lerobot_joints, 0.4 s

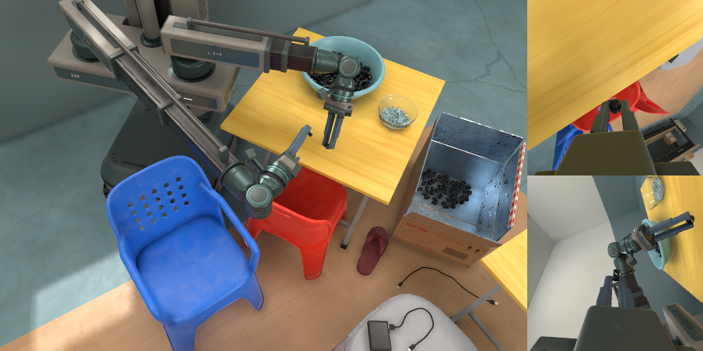R joints -54 216 234 92 -111 27, 316 582 813, -97 26 3, -14 -42 -90, 8. L joints 91 31 57 37 -93 50, 185 650 617, 60 -4 -80, 52 78 36, 17. Torso joints 318. Camera 1040 642 1693, -54 -12 -84, -25 97 2
{"right_j1.pos": -54.3, "right_j2.pos": 215.8, "right_j3.pos": 233.5, "right_j4.pos": 91.6, "right_j5.pos": -110.8, "right_j6.pos": 26.5, "right_grip.pos": 10, "left_j1.pos": 91.1, "left_j2.pos": 30.6, "left_j3.pos": 56.6, "left_j4.pos": 37.2, "left_j5.pos": -92.6, "left_j6.pos": 50.0, "left_grip.pos": 21, "t1.pos": 318.4}

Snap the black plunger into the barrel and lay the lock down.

{"right_j1.pos": -56.7, "right_j2.pos": 215.7, "right_j3.pos": 233.1, "right_j4.pos": 92.8, "right_j5.pos": -110.4, "right_j6.pos": 50.1, "right_grip.pos": 0, "left_j1.pos": 99.8, "left_j2.pos": 23.5, "left_j3.pos": 48.9, "left_j4.pos": 57.6, "left_j5.pos": -101.4, "left_j6.pos": 66.2, "left_grip.pos": 18, "t1.pos": 318.4}
